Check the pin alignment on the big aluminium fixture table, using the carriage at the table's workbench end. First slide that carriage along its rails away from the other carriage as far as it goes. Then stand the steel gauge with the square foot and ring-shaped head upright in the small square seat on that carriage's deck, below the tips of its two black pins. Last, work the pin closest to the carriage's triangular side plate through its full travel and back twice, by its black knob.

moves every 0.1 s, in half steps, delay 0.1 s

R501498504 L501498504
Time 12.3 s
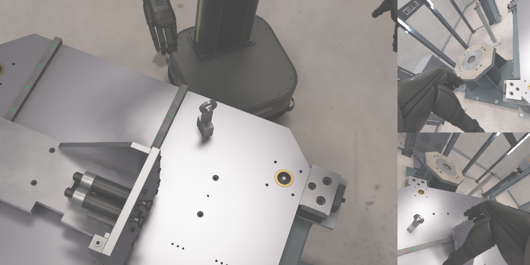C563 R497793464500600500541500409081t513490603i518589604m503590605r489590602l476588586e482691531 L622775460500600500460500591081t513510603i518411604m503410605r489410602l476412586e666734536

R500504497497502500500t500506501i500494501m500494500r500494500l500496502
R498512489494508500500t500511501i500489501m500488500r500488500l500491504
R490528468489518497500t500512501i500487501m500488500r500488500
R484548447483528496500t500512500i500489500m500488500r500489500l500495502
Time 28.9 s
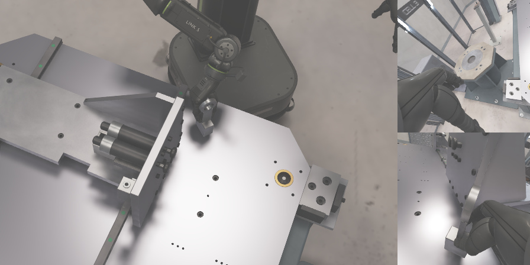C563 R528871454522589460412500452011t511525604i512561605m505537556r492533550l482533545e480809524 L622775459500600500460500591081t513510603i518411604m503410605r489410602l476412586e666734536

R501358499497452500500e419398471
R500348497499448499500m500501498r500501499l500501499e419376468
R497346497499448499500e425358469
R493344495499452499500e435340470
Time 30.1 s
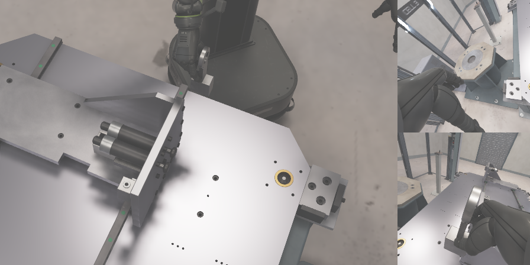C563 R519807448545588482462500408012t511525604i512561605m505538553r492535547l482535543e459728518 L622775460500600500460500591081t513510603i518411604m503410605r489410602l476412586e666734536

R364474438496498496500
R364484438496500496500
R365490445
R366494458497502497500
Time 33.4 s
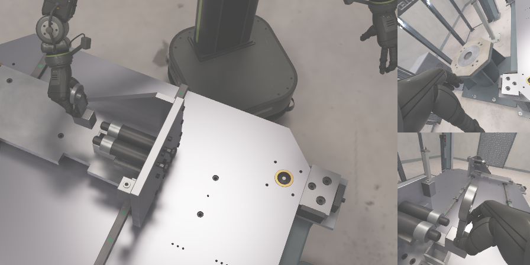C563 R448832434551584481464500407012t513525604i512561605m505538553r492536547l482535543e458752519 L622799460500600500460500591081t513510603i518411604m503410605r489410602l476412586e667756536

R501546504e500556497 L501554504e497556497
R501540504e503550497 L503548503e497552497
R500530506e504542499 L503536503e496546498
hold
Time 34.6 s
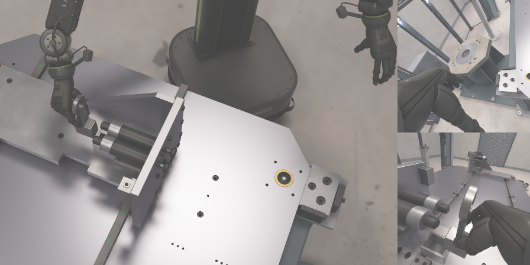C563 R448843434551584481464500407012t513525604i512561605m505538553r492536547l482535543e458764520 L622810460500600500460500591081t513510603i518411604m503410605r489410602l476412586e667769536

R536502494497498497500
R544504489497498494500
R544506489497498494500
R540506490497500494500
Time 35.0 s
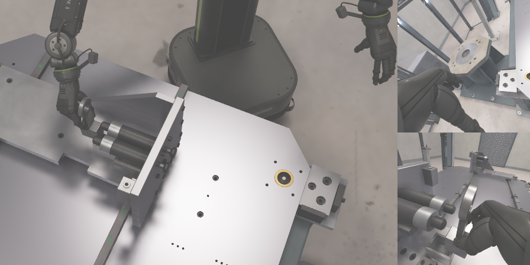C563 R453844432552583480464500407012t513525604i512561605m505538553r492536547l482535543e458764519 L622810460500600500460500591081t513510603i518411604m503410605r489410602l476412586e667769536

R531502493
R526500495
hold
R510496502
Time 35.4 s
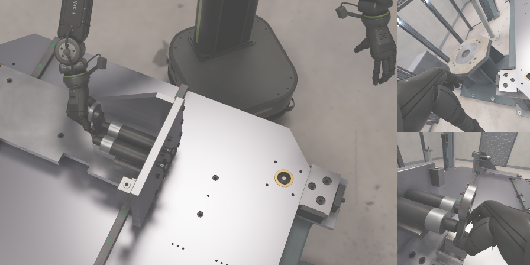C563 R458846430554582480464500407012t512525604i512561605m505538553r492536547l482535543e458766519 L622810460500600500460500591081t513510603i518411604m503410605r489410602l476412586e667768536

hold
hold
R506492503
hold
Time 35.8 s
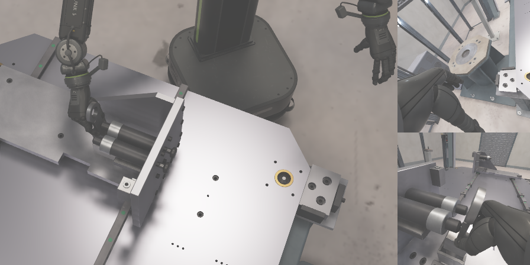C563 R459847430554581480464500407012t511525604i512561605m505538553r492536547l482535543e458767519 L622810460500600500460500592081t513510603i518411604m503410605r489410602l476412586e667769536

R504496504
R505504506
R505514506
R503520506
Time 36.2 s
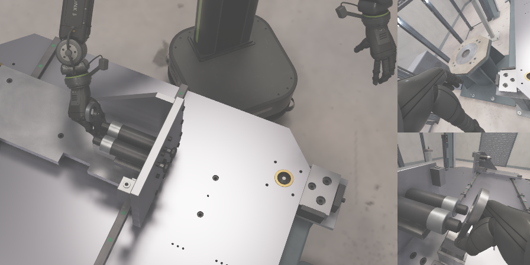C563 R459847430554581480464500407012t511525604i512561605m505538553r492536547l482535543e458767519 L622810460500600500460500591081t513510603i518411604m503410605r489410602l476412586e667769536

R501524504
R504524504
R507526505
R513532502
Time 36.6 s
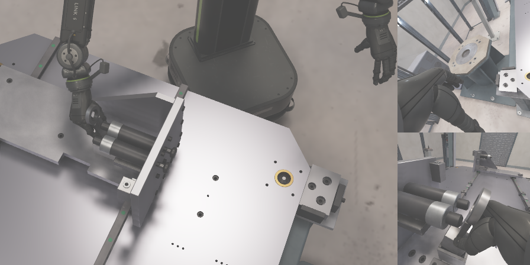C563 R459851430554581479464500407012t513525604i512561605m505538553r492536547l482535543e457770518 L622810460500600500460500591081t513510603i518411604m503410605r489410602l476412586e667768536

R516538499t506536480
R517544498
R516544499
R514542501t502537479i507459479
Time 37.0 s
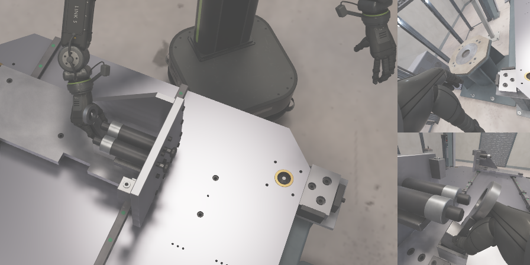C563 R460854430555581478464499407011t516526604i512561604m505538553r492536547l482535543e456774518 L622810460500600500460500592081t513510603i518411604m503410605r489410602l476412586e666769536

R514538501
hold
R513522502
hold
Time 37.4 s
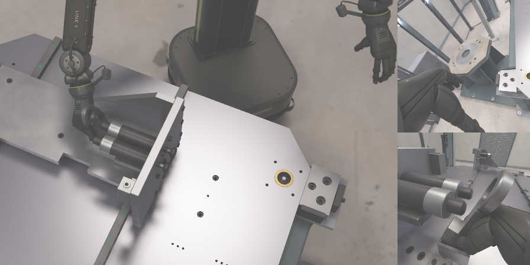C563 R460858429555580478464499407011t517525604i513561604m505538553r492536547l482535543e456778517 L622810460500600500460500591081t513510603i518411604m503410605r489410602l476412586e666769536

hold
R511516503
R510510502
R508504503503498503500
R507500505
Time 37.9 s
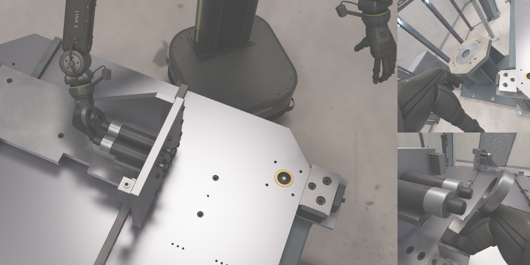C563 R460858429555580478464499407011t516525604i513561604m505538553r492536547l482535543e456778517 L622810460500600500460500591081t513510603i518411604m503410605r489410602l476412586e666769536

R504496504
R503492506
R503488506503498506500
R503486506504500510500
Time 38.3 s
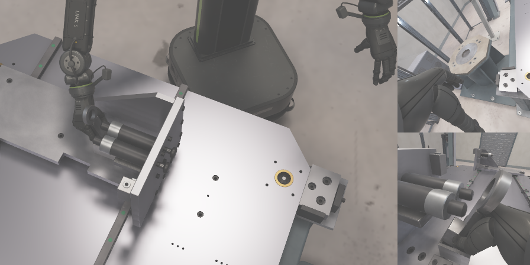C563 R461857429555581479464500407011t515526604i513561604m505538553r492536547l482535543e456776517 L622810459500600500460500591081t513510603i518411604m503410605r489410602l476412586e666769536

R501486507505500512500
R498488507505500512500
R498490507
hold
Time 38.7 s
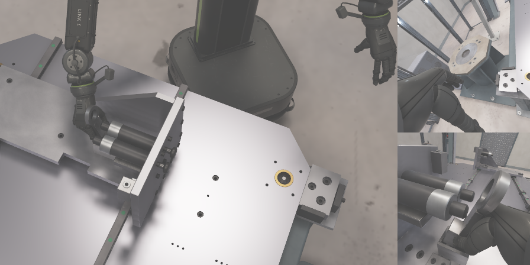C563 R460856430551584481464500407011t513526604i513562605m505538553r492536547l482535543e457773517 L622810459500600500460500591081t513510603i518411604m503410605r489410602l476412586e666769536

R501490504500498503500
Rt506536479i507458479
R501492504500500503500
hold
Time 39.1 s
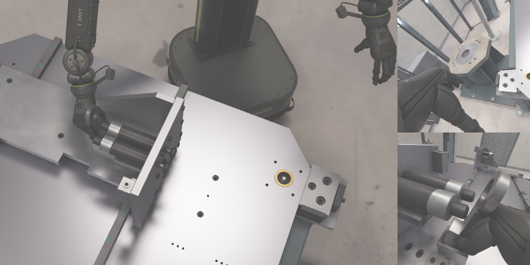C563 R460856430550585482465500406011t514526604i513562605m505538553r492536547l482535543e457772517 L622810459500600500460500591081t513510603i518411604m503410605r489410602l476412586e666768536

hold
R500492506
R500494506
R501500504
R503506506
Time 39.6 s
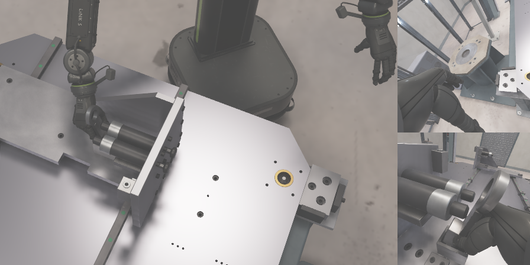C563 R460856430549585482465500406011t514526604i512562605m505538553r492536547l482535543e457772517 L622810460500600500460500591081t513510603i518411604m503410605r489410602l476412586e667768536

R504510504
R504512504499502501500
R504512504
R504508504
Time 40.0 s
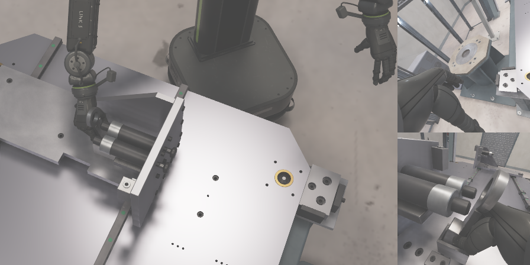C563 R461859430549585482464500407011t515526604i512562605m505538553r492536547l482535543e457774516 L622810460500600500460500591081t513510603i518411604m503410605r489410602l476412586e667768536

hold
hold
hold
hold
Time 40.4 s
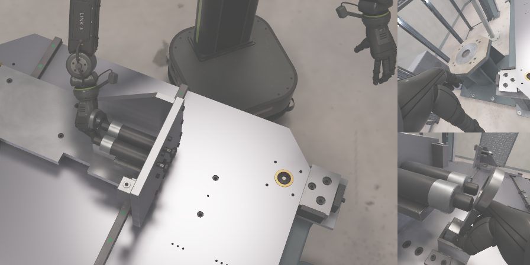C563 R461860430548585481464500407011t515526604i512562605m505538553r492536547l482535543e457776517 L622810460500600500460500591081t513510603i518411604m503410605r489410602l476412586e666768536

R500492506
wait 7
Rt505535481i507460481
R501496504t502518493i503479494
Rt499500500i500500501
Rt500499500i500501500
Rt500499500i500502500
Rt500499499i500501499
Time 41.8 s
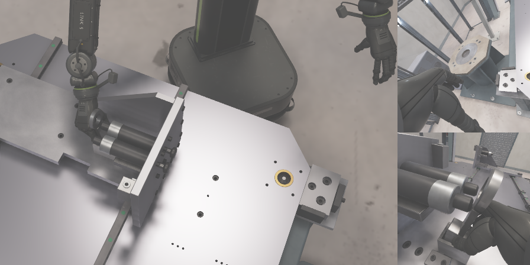C563 R461860430548585481464500407015t515524604i512564605m505538553r492536547l482535543e457776517 L622810460500600500460500591081t513510603i518411604m503410605r489410602l476412586e667768536

Rt500497500i500502500
Rt499489500i500506500m500499504r500498502l500499503
Rt499490501m500500505r500499505
Rt499493500i501502500m500500505r500499504l501498503
R501498504t499498500i501498500m500500505l501499504
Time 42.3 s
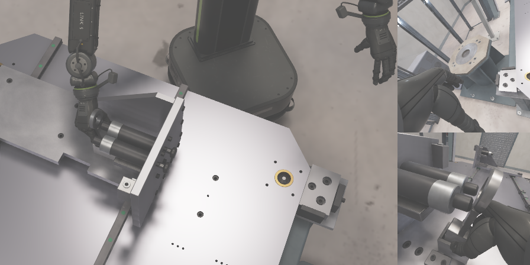C563 R461860430548585481464500407026t514515604i512569605m505537556r492534549l482534545e457776517 L622810460500600500460500591081t513510603i518411604m503410605r489410602l476412586e666769536

Ri500497500m500499504r500500502
R501498501i500497500m500499503
R499492501500500497500r500500502l500500501
R499486501l500500501
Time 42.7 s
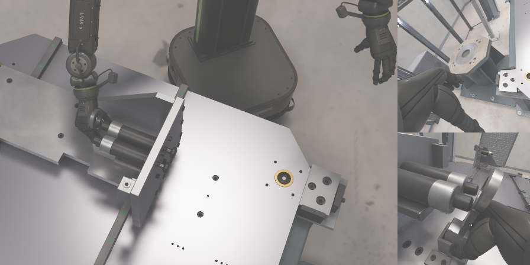C563 R461860430548585481464500407026t513513604i512567605m505537561r492534552l482533549e457776516 L622810460500600500460500591081t513510603i518411604m503410605r489410602l476412586e666769536

R494478503497500494500r500500502
R494470503496500493500
R493468504496500493500
R496470504497500494500r500500501
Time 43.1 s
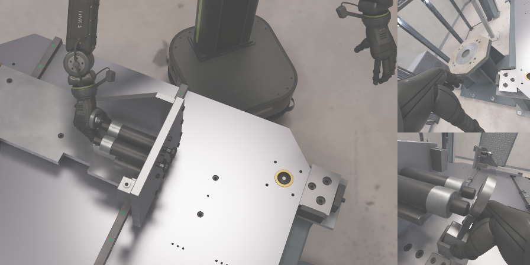C563 R461857429551584480464500407026t513513604i513566605m505537562r492534555l482533550e457774517 L622810460500600500460500591081t513510603i518411604m503410605r489410602l476412586e666769536

R497480506499500496500
hold
R500492503
hold
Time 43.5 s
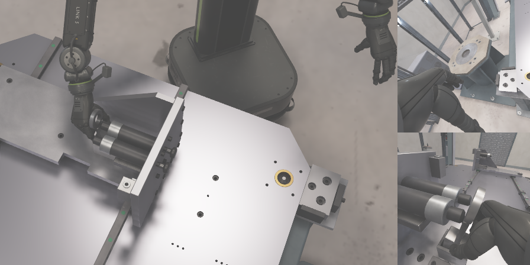C563 R460854429553582479464500407026t513513604i513566605m505537562r492534555l482533550e457772517 L622810460500600500460500591081t513510603i518411604m503410605r489410602l476412586e666769536

hold
hold
Rt499503500i500497500
Rt499505500i500495500
Ri500495500
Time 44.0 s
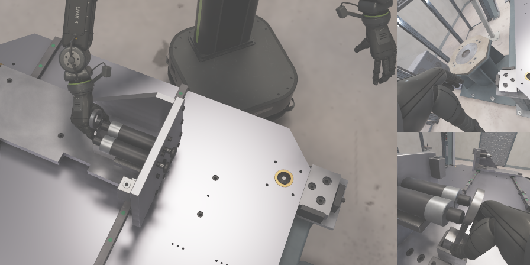C563 R460853429553582479464500407024t513514604i513565605m505537562r492534555l482533550e457772517 L622810460500600500460500591081t513510603i518411604m503410605r489410602l476412586e666769536

Rt500504500i500495500
Rt500503500i500496500
Rt500503500i500501500
Rt500503500i500501500
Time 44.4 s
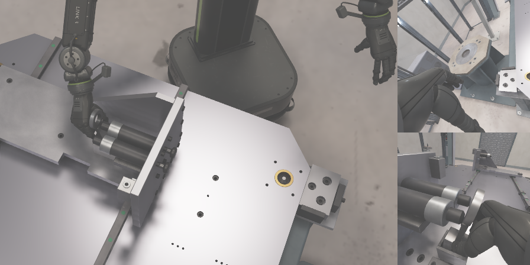C563 R460853429553582479464500407017t512519604i513561605m505536562r492534555l482533550e457772517 L622810460500600500460500591081t513510603i518411604m503410605r489410602l476412586e666769536

Rt500503500
Rt500504500
Rt501500500i500499500
Rt502516495i502482495m500500499r500500499l500500499
Rt504531487i505467487m500500497r500500497l500500498
Rt505539479i506461480l501500498
Rm500500497r500500498l501500498
R503498503t505539479i507462480m500500497r500500498l501500498
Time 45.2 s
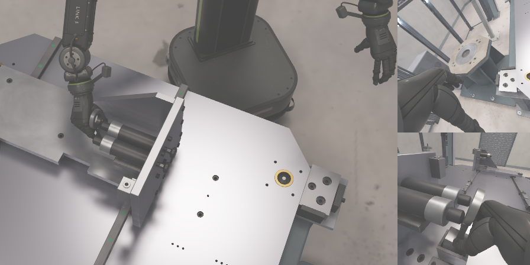C563 R460854429553582480464500407012t513523604i513559605m505537559r492534553l482533548e457772517 L622810460500600500460500591081t513510603i518411604m503410605r489410602l476412586e666769536

R504504502r500500498l500500498
R507512502m500500497r499500498l500500498
R508518503
R510526502m500500498r500500498l500501498
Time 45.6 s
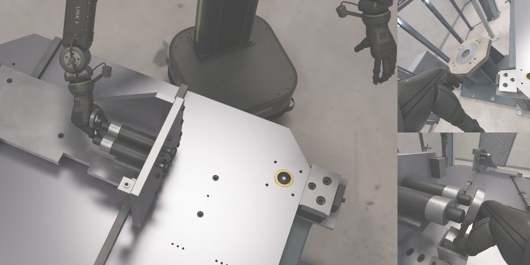C563 R460854429553582479464500407011t513524604i513560605m505537556r492534550l482533546e457773517 L622810460500600500460500591081t513510603i518411604m503410605r489410602l476412586e666769536

R510532502
R510534502i507460479m500501498r500501498
R510532502
R508528503
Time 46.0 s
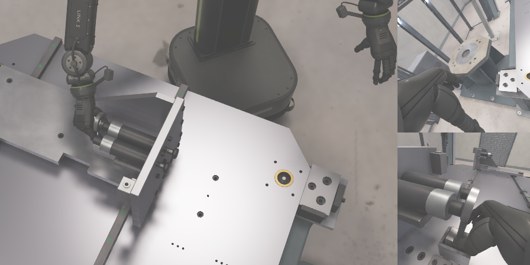C563 R461858429553582479464500407012t513524604i513560605m505537553r492534548l482534544e456776517 L622810460500600500460500591081t513510603i518411604m503410605r489410602l476412586e666769536

R508520503
hold
hold
hold
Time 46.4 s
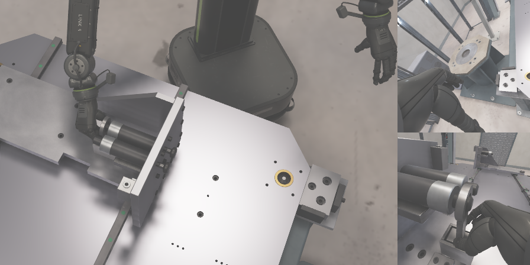C563 R462860429553582479464500407012t512524604i513560605m505538553r492535548l482534544e456778517 L622810460500600500460500591081t513510603i518411604m503410605r489410602l476412586e666769536

Rt505536481i506462481r500501499l500501499
Rt502519493i502480494
Rt499500500i500500501r500499500l500500501
Rt500499500i500501500r500499501l500499501
Rt500499500i500502500
Rt500499500
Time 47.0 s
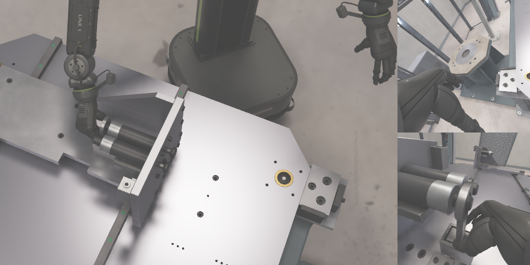C563 R462861429553582479464500407015t512522604i513562605m505538553r492534548l482534544e456779517 L622810460500600500460500591081t513510603i518411604m503410605r489410602l476412586e666769536

Rt500497500i500502500
Rt500490500i500507500m500499504r500500502l500500501
R501498504m500500505l500500503
Rt500494500i500503500m500500505r500499505
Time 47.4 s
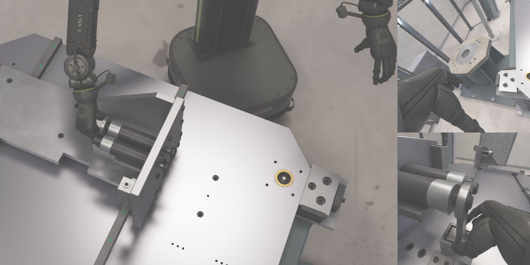C563 R462861429553582479464500407023t512516604i513567605m505537555r492534549l482534545e456779517 L622810460500600500460500591081t513510603i518411604m503410605r489410602l476412586e666769536

Ri500498500m500500505
R497494506i500497500m500499504r500500504l500500501
R490486509m500500503r500500502l500500501
R477472513l500500501
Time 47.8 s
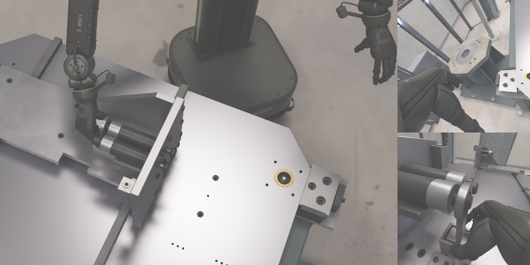C563 R462861429553582479464500407027t512512604i513567605m505536561r492534554l481534547e456779517 L622810460500600500460500591081t513510603i518411604m503410605r489410602l476412586e666769536

R465458518m500500501r500500501l501499503
R458442522l501499502
R455428525
R456416527
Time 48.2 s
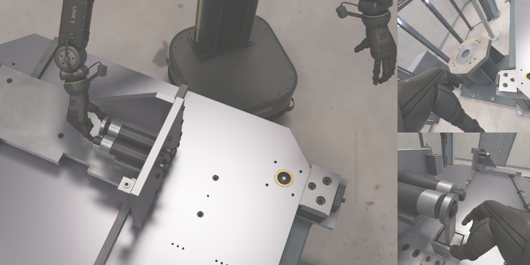C563 R456854432553582479464500407027t512512604i513566605m505537562r492534556l482533550e456773518 L622810460500600500460500591081t513510603i518411604m503410605r489410602l476412586e666769536

R459412527
R468422524
R477440519
R485462514
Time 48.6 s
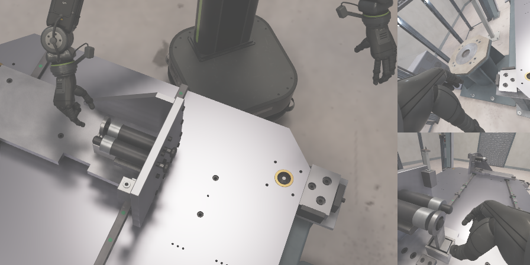C563 R449841435553582479464500407027t512512604i513566605m505537562r492534556l482533550e458763520 L622810460500600500460500591081t513510603i518411604m503410605r489410602l476412586e666769536

hold
hold
R500496503
hold
hold
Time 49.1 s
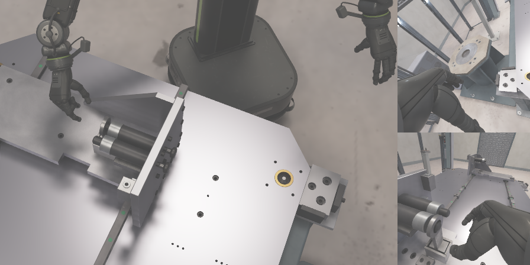C563 R448838436553582479464500407027t512512604i513566605m505537562r492534556l482533550e459760521 L622810460500600500460500591081t513510603i518411604m503410605r489410602l476412586e666769536

hold
Rt500498501i500504501m500500505r500500501
Rt500490501i502512501m499503519r499499513l501498505
Rt500483500i504517500m498522536r498510534l500502524
Rt501481498i503515498m499542535r497536544l497523539
Ri502511498m499548521r498556530l494548531
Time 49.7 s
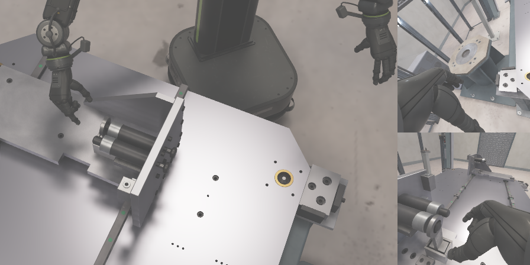C563 R448838436553582479464500407044t512503605i515578606m504541584r491533572l483530559e459760521 L622810460500600500460500591081t513510603i518411604m503410605r489410602l476412586e666769536

Ri502506499m500527506l494549511
Rm500515500r501520499l497530497
Rt500499500r501508499l500512496
hold
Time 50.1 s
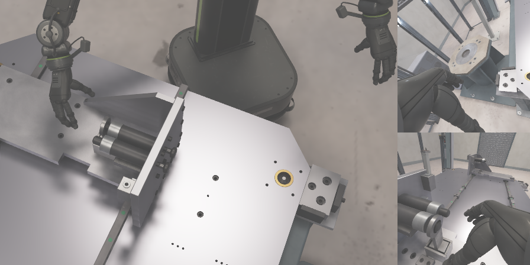C563 R448838436553582479464500407081t513490603i518589604m503585606r489586603l477581589e459760521 L622810460500600500460500591081t513510603i518411604m503410605r489410602l476412586e666769536

Rl500502499
Rl499503499
hold
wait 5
R511488506498492510500t500506501i500498500m500499500r500498500l500498501
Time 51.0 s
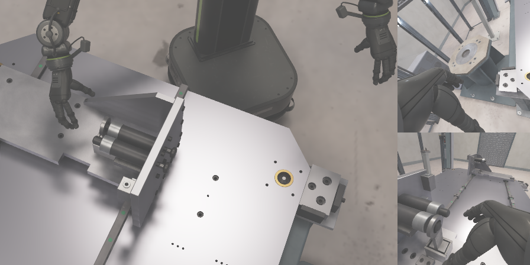C563 R448838436553582479464500407081t513489603i518588605m503589605r490591602l476587586e459760521 L622810460500600500460500591081t513510603i518411604m503410605r489410602l476412586e666769536

R524476511499482523500t500512502i500493501m500493500r500492500l500494503
R542456513498466545500t500516501i500489500m500488500r500488500l500490504
R559440517497450562500t500513500m500488500r500489499l500489503
R569428516498440575500t500510500i500496498m500488500r500489500l500491502
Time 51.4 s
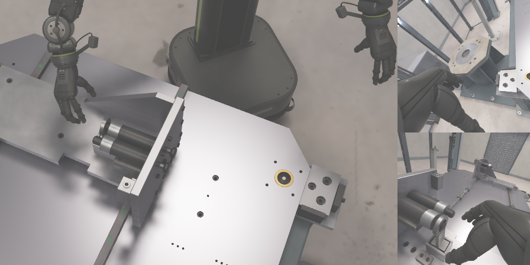C563 R452834437542589484476495403062t513503605i518576607m503580605r490580603l477576591e461755522 L622810460500600500460500591081t513510603i518411604m503410605r489410602l476412586e666769536

R574424516500434579500i500494499m500488500r500489500l500497500
R577426513501428581500t500505500i500499500m500500499r500494500l500502499
R577430510503424577500t500515498i500494500m500500499r500497500l499502498
R578434505507420572500t500501500i500498500m500497500r499498500l499506498
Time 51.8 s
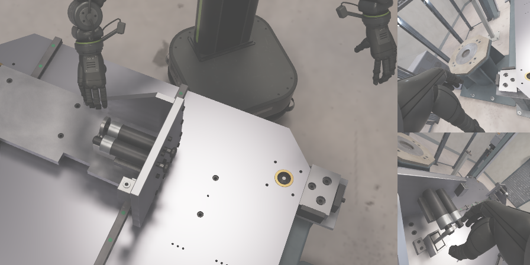C563 R462822440502600492516492402047t513512605i518572605m503571605r490569602l478569593e471739524 L622810460500600500460500591081t513510603i518411604m503410605r489410602l476412586e666769536

R579438500511418568500t500498500i500495500r499497500l499501498e589440481
R581444493516416564500i500496500m500495500l500498499e574456480
R584450488522416562500i500497500m500498500e552476482
R589460481523418563500e535490479
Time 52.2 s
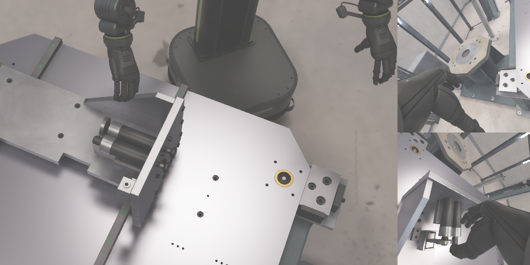C563 R474812439467594491559513420041t513513604i517566605m503566605r489567602l477569591e485728522 L622810460500600500460500591081t513510603i518411604m503410605r489410602l476412586e666769536

R594470476521420567500e528500469
R603482467517422571500e532508455
R613496461514424574500e539516439
R624508454510428578500e547528424
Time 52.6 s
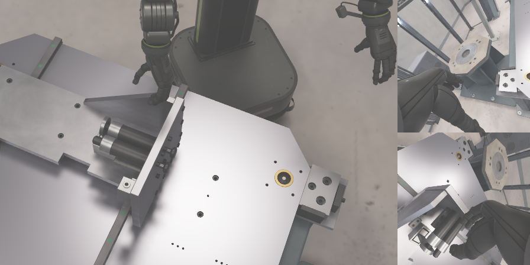C563 R489808434439577480576548457041t513513604i517566605m504566605r489566602l477568591e491727517 L622810460500600500460500591081t513510603i518411604m503410605r489410602l476412586e666768536

R625520450507428578500e552540414
R618536451507426578500e553552407
R601556456511424574500e551564407
R571584468517424566500e531578412
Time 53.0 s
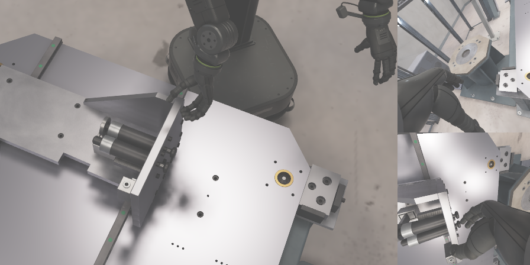C563 R509811425424548455557581490041t513513604i517566605m504566605r489566602l477568591e499732504 L622810460500600500460500591081t513510603i518411604m503410605r489410602l476412586e666769536

R539608480523428558500e509592421
R509624492529434546500e484602433
R487624498530442538500e470604446
R473604495524456526500e470586462
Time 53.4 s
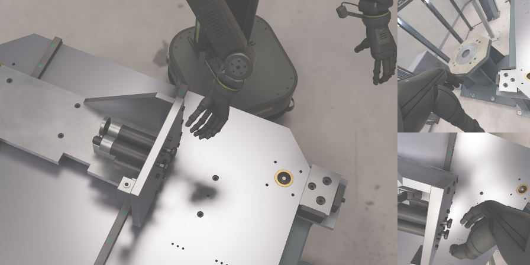C563 R516828420434532432526595519041t513513604i517566605m504566605r489566602l477568591e502746491 L622810460500600500460500591081t513510603i518411604m503410605r489410602l476412586e666768536

R467576487516470518500
R464550479
R464530473504492504500
R467520473
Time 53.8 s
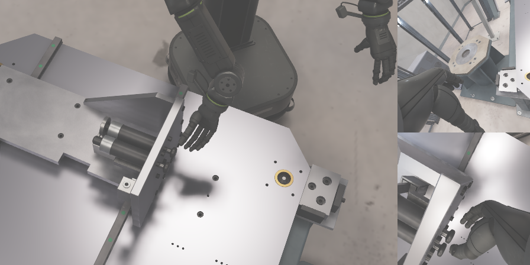C563 R510841417443533425513594531041t513513604i517566605m504566605r489566602l477568591e498758486 L622810460500600500460500591081t513510603i518411604m503410605r489410602l476412586e666768536

R470514476
R479508486
R489502494
hold
